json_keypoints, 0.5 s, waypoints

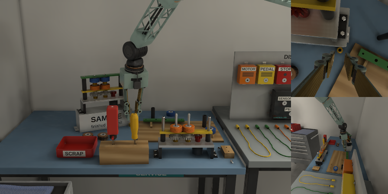R 1047 198 42, 19 -4 -98, -17 -98 0, 32. Camera -236 840 563, 84 -47 -29, -49 -87 0
{"arm": {"points": [1024.3, 202.8, 159.7, 1051.4, 224.1, 41.9, 1042.4, 172.7, 42.1]}}

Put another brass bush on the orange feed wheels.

{"arm": {"points": [1033.1, 201.3, 114.2, 1062.8, 222.6, -3.1, 1053.5, 171.2, -3.1]}}
